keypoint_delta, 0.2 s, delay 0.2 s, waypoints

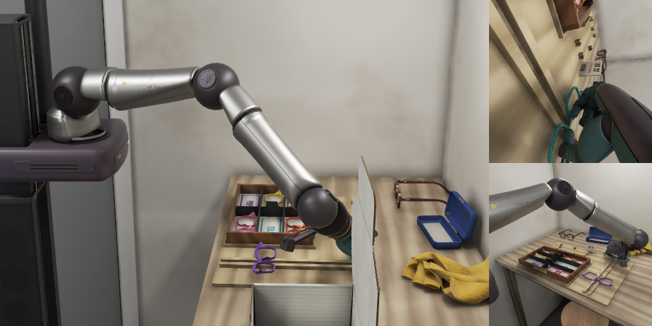R 258 712 1499, 61 79 -1, 6 -3 100, 9, tips 17 29 106, 18 63 108, 6 43 72, -10 40 64, -21 39 58. Base. Camera 731, 0 31 95, 100 1 0

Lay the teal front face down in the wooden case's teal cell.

R483455516500499509499500492t501504498i501494498m500500496r500500496l501501497 B500500500
